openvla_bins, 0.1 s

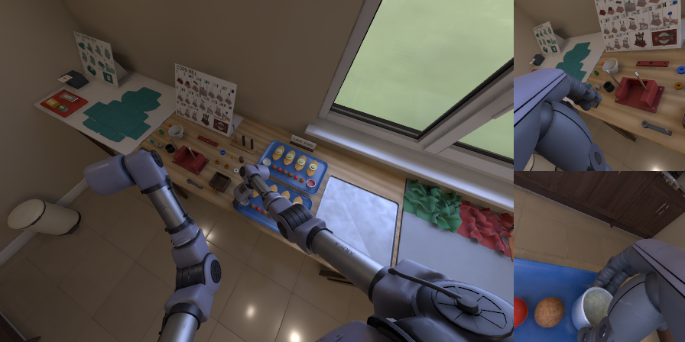R -68 163 917, 0 48 88, -85 47 -26, 44, tips 15 15 124, 23 74 125, 5 74 125, -12 41 59, -28 39 53. L -340 16 588, 0 48 88, 42 79 -44, 96, tips 15 12 123, 26 -105 124, 5 -106 125, -16 -106 122, -40 -102 103. Base. Camera 913, 0 -48 -88

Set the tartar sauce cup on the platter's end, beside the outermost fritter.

128 128 129 128 128 128 77 128 126 129 128 128 128 128 129 129 128 128 128 128 128 128 128 128 128 128 128 128 255 128 128 128 128 128 128 128 128 128 128 128 128 128 128 128 128 128 128
